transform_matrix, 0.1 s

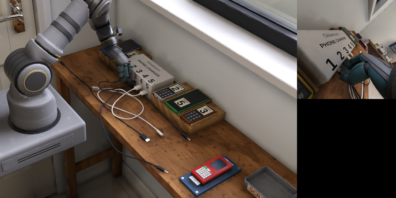R 440 108 836, 2 -5 -100, 8 -100 5, 10, tips 13 28 104, 18 51 105, 3 51 105. Base. Camera -267 -941 1689, 50 63 -60, 81 -59 5
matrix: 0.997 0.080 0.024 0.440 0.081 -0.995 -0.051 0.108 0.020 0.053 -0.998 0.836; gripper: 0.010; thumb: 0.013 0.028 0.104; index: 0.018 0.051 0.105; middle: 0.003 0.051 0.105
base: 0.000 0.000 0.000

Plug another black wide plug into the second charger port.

matrix: 0.996 0.080 0.027 0.446 0.081 -0.995 -0.051 0.108 0.022 0.053 -0.998 0.835; gripper: 0.000; thumb: 0.015 0.056 0.090; index: 0.017 0.035 0.098; middle: 0.004 0.039 0.099
